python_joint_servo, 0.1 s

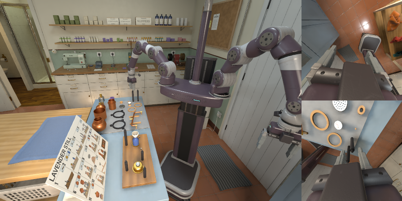R joints 107 52 14 81 0 33 -90, -76 -628 1007, 0 1 -100, -30 -95 -1, 40. L joints 45 23 22 100 0 34 -45, 331 456 1116, 0 0 -100, 0 -100 0, 94. Torso joints 888. Base. Camera 966 200 1585, -76 -44 -48, -50 86 1
right.servo_j([1.873, 0.913, 0.249, 1.407, 0.004, 0.578, -1.574])
right.gripper.move(0.040)
left.servo_j([0.780, 0.408, 0.385, 1.751, 0.000, 0.599, -0.781])
left.gripper.move(0.094)
torso.move(0.888)
base.move(0.000, 0.000, 0.000)

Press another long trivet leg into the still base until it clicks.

right.servo_j([1.872, 0.985, 0.265, 1.364, 0.004, 0.529, -1.573])
